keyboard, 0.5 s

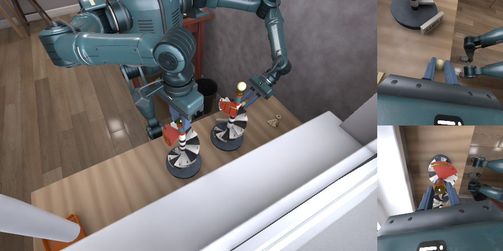R -24 409 296, 0 100 -1, -69 1 72, 32. L 244 651 569, -62 71 -33, -47 0 88, 22. Base. Camera 677, -1 82 57, 100 1 0

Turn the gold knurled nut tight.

R> a2 r19 w3 z5 L> a1 r24 s1 x22
